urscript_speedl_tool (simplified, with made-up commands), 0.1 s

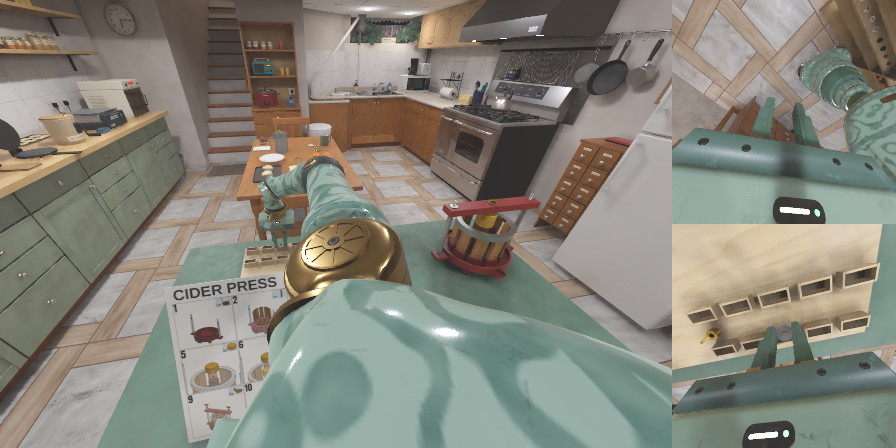R -196 541 661, -1 100 0, -98 -1 -18, 21. L -347 251 -327, 1 100 0, 71 0 70, 26. Base. Head -86 35. Camera 601, 0 57 82, 100 0 0

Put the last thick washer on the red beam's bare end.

right: speedl(in_tool([-0.001, 0.006, -0.068, 0.00, 0.00, 0.00]), a=5)
right: rq_move(255)
left: speedl(in_tool([0.000, 0.000, 0.000, 0.00, 0.00, 0.00]), a=5)
left: rq_move(194)
set_base([0.000, 0.000, 0.00])
set_head([0.00, 0.00])
